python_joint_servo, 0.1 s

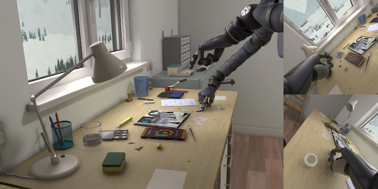R joints -58 49 23 73 -33 49 61, 175 -558 -7, 19 10 -98, 86 46 22, 0, tips 33 78 94, 28 111 121, 5 40 64, -10 37 59, -22 37 54. L joints 82 35 -86 122 51 -55 46, 470 -29 312, 14 -16 -98, -63 75 -21, 0, tips 32 -78 95, 29 -110 121, 5 -40 64, -10 -38 59, -22 -37 55. Torso joints 756. Camera 925 795 474, -26 -93 -24, -96 28 -4
right.servo_j([-1.016, 0.860, 0.403, 1.271, -0.568, 0.862, 1.065])
right.gripper.move(0.000)
right.move_thumb(0.033, 0.078, 0.094)
right.move_index(0.028, 0.111, 0.121)
right.move_middle(0.005, 0.040, 0.064)
right.move_ring(-0.010, 0.037, 0.059)
right.move_little(-0.022, 0.037, 0.054)
left.servo_j([1.426, 0.607, -1.500, 2.121, 0.883, -0.963, 0.805])
left.gripper.move(0.000)
left.move_thumb(0.032, -0.078, 0.095)
left.move_index(0.029, -0.110, 0.121)
left.move_middle(0.005, -0.040, 0.064)
left.move_ring(-0.010, -0.038, 0.059)
left.move_little(-0.022, -0.037, 0.055)
torso.move(0.756)

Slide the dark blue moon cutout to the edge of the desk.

right.servo_j([-1.067, 0.831, 0.410, 1.358, -0.576, 0.798, 1.071])
right.move_index(0.028, 0.107, 0.123)
left.servo_j([1.426, 0.606, -1.500, 2.120, 0.883, -0.963, 0.805])
left.move_middle(0.005, -0.040, 0.065)
left.move_ring(-0.010, -0.038, 0.058)
